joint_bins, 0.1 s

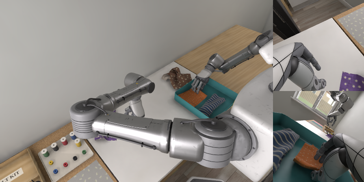R joints 50 67 -101 73 -4 61 46, 502 -327 830, -9 40 -91, 0 91 41, 29, tips 15 28 135, 25 72 136, 6 72 135, -11 72 132. L joints 73 52 -85 117 88 -88 -93, 538 216 936, 40 25 -88, 91 0 42, 14, tips 15 -29 134, 16 -72 135, 7 -47 80, -11 -44 71. Torso joints 797. Base. Camera -22 549 1783, 58 -41 -70, -62 -79 -5

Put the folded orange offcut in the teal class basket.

128 128 128 128 128 129 128 75 128 128 128 128 128 128 128 128 128 128 128 128 128 128 128 128 128 128 128 35 128 128 128 128 128 128 128 128 128 128 128 128 128 128 128 128
